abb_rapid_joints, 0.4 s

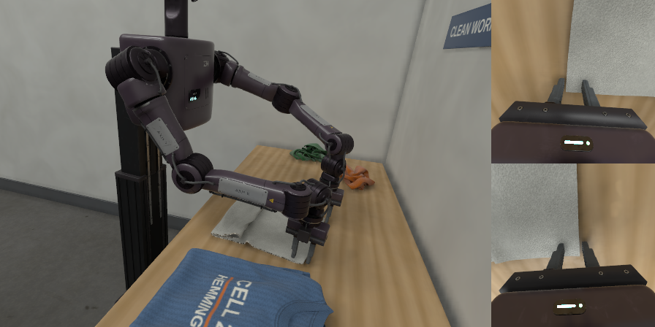R joints 29 -5 -4 60 -53 -93 -26, 547 -103 815, -5 0 -100, 99 -9 -5, 34. L joints 71 16 -97 49 -71 -4 32, 566 151 815, -5 0 -100, -100 1 5, 34. Torso joints 801. Base. Camera 630 -850 1372, -33 88 -36, 93 37 7
T_ROB_R: MoveAbsJ [28.7,-5.0,-3.8,60.1,-53.0,-92.8,-26.0], vmax, fine, tool0;
T_ROB_R: g_MoveTo 34.4;
T_ROB_L: MoveAbsJ [71.4,16.2,-97.4,48.7,-70.9,-3.9,32.3], vmax, fine, tool0;
T_ROB_L: g_MoveTo 33.8;
Set_torso [800.9];
Set_base [0.0,0.0,0.0];

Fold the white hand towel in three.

T_ROB_R: MoveAbsJ [28.7,-4.8,-4.3,59.8,-52.8,-92.3,-25.9], vmax, fine, tool0;
T_ROB_L: MoveAbsJ [71.1,15.9,-97.5,48.0,-70.6,-3.7,32.0], vmax, fine, tool0;
Set_base [0.1,-0.1,0.0];
